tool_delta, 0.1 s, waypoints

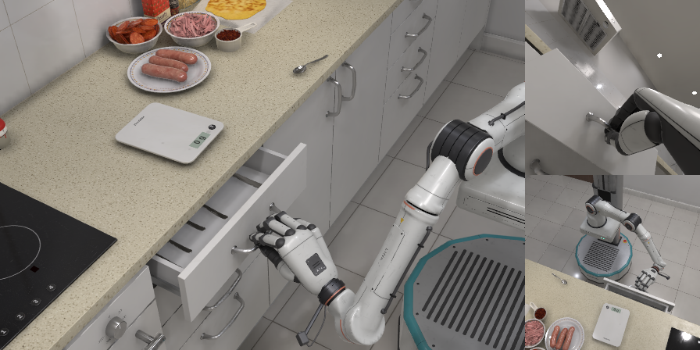R -45 1150 1094, -63 30 71, -22 -95 20, 0, tips 20 61 175, 28 74 179, 6 73 177, -18 84 173, -39 73 155. Camera 1941, -2 66 75, 100 3 0

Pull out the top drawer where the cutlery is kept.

R473467399515499496501t505528488i500479492m500495497r500497499l500500500
